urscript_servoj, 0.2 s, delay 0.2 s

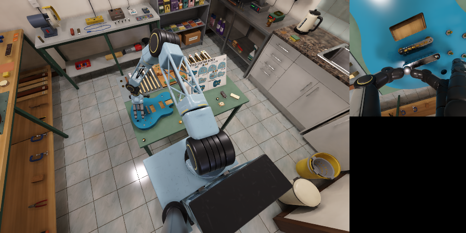R joints 10 74 28 87 -50 34 -110, 748 114 78, -3 2 -100, -89 45 4, 13, tips 0 -21 158, 30 114 166, 0 16 160, -30 113 167. Torso joints 825. Camera -2 172 1119, 43 -23 -87, -47 -88 0
servoj([0.1828, 1.2893, 0.4835, 1.5225, -0.8802, 0.5896, -1.9116])
rq_move(233)
set_thumb([0.000, -0.021, 0.158])
set_index([0.030, 0.114, 0.166])
set_middle([0.000, 0.016, 0.160])
set_ring([-0.030, 0.113, 0.167])
set_torso([0.825])

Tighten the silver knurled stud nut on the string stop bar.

servoj([0.0827, 1.2422, 0.3279, 1.5351, -0.6306, 0.4792, -1.2529])
rq_move(255)
set_thumb([0.000, -0.019, 0.157])
set_index([0.030, 0.116, 0.165])
set_middle([0.000, 0.013, 0.159])
set_ring([-0.030, 0.117, 0.164])
